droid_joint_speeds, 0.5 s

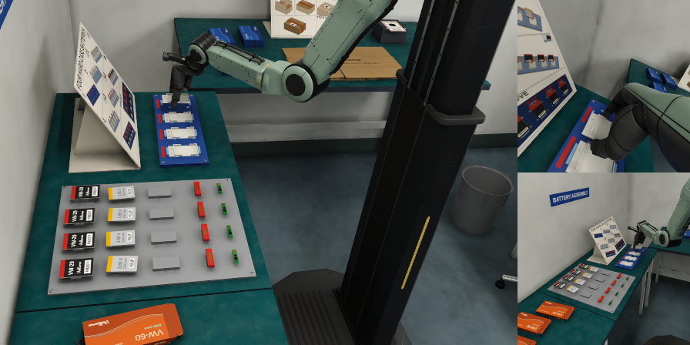R joints 49 18 73 -17 -56 52, 487 -501 58, 26 0 -97, -1 -100 -1, 31, tips 20 21 148, 19 91 149, 8 53 80, -14 50 71. Torso joints 773. Base. Camera 628 1054 911, -23 -77 -59, -97 21 9

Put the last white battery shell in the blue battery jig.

[0.10, 0.18, -0.40, 0.01, 0.23, -0.02, 0.86, 0.000, 0.000, 0.000, 0.000, 0.000, 0.000, 0.000, 0.000, 0.000, 0.000, 0.000, 0.000, 0.000, 0.000, 0.000, 0.000]
